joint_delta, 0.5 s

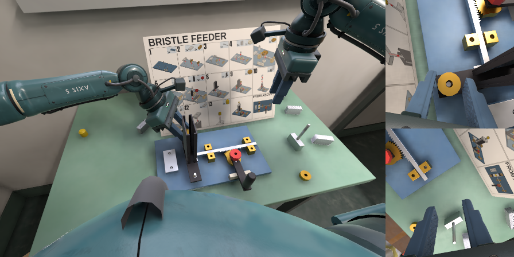R joints 81 65 -63 114 -86 109 -21, 400 -300 981, 0 0 -100, 94 -34 0, 32. L joints 84 21 -95 90 -69 58 -53, 423 -58 862, -21 -53 -82, -92 38 -1, 35. Torso joints 333. Base. Head -12 50. Camera 105 -16 1256, 63 -13 -77, -21 -98 0

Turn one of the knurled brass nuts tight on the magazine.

R501500500500500501500500 L547538435618355359844465 B500500500
